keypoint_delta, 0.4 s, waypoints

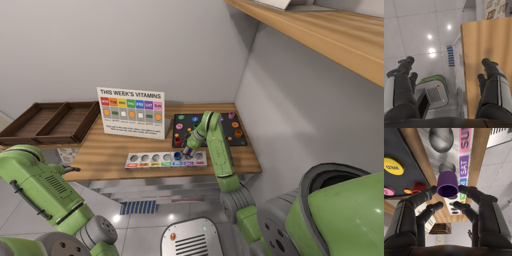R -34 592 356, -44 90 4, -10 0 -100, 37, tips 18 -27 147, 18 26 147, -18 18 145, -18 -18 145. L -560 579 171, -28 96 3, 10 0 100, 126, tips 18 74 147, 18 -74 147, -18 -74 147, -18 74 147. Base. Camera 692, 0 76 65, 100 0 0

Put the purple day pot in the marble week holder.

R500535500499501486502501515t500509498i500489497m500497499r500502499 L500500500500500500500500500 B500500500
